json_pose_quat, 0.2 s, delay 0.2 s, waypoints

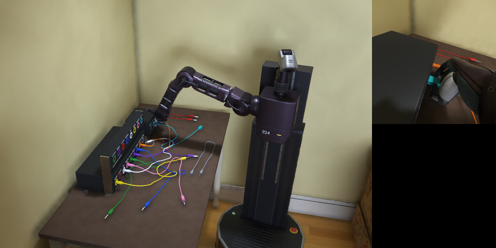R -7 -690 33, 1 -45 -89, -100 -4 0, 3, tips 9 29 89, 15 52 93, 5 38 53, -9 36 47, -18 35 43. Base. Camera 1624 171 1054, -81 -33 -48, -38 92 1
{"arm": {"position": [-0.007, -0.690, 0.033], "rotation": [0.161, 0.701, -0.675, 0.164], "gripper": 0.003, "thumb": [0.009, 0.029, 0.089], "index": [0.015, 0.052, 0.093], "middle": [0.005, 0.038, 0.053], "ring": [-0.009, 0.036, 0.047], "little": [-0.018, 0.035, 0.043]}, "base": [0.000, 0.000, 0.000]}

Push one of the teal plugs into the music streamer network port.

{"arm": {"position": [-0.005, -0.698, 0.034], "rotation": [0.155, 0.721, -0.653, 0.170], "gripper": 0.000, "thumb": [0.018, 0.053, 0.072], "index": [0.021, 0.024, 0.070], "ring": [-0.008, 0.036, 0.047], "little": [-0.018, 0.034, 0.043]}}
